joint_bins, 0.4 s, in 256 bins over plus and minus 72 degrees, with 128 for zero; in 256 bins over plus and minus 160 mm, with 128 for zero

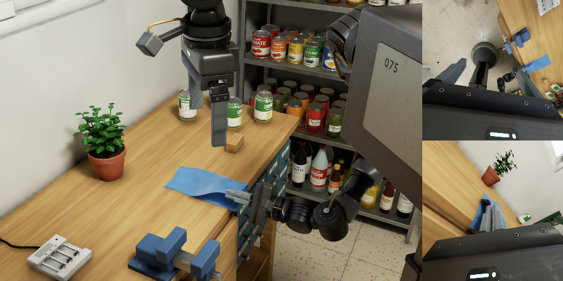R joints -30 9 -21 95 69 13 -39, 282 -428 929, 72 -70 -1, -32 -33 89, 2. L joints 151 -13 -131 90 -26 58 -154, 454 -55 1392, 0 0 -100, 0 -100 0, 110. Torso joints 931. Camera 619 530 1723, -24 -82 -52, -96 29 -1

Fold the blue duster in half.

131 123 130 115 128 135 99 1 128 128 128 128 128 128 128 255 128
